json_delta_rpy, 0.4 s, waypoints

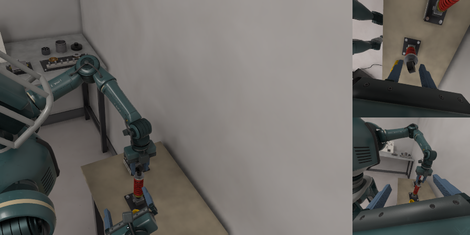R 325 -226 397, 9 98 -19, 90 0 43, 110. L 451 35 213, 1 0 -100, 100 9 1, 43. Base. Camera 177 -742 1143, 36 69 -63, 92 -39 10

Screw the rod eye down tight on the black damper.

{"right": {"position": {"x": 0.0, "y": 0.1, "z": -0.1}}, "left": {"position": {"x": -1.6, "y": 2.1, "z": -1.1}, "rotation": {"roll": 0.1, "pitch": 0.7, "yaw": 24.6}, "grip": 0.00}, "base": {"forward": -0.8, "left": 0.6, "turn_left": 0.0}}
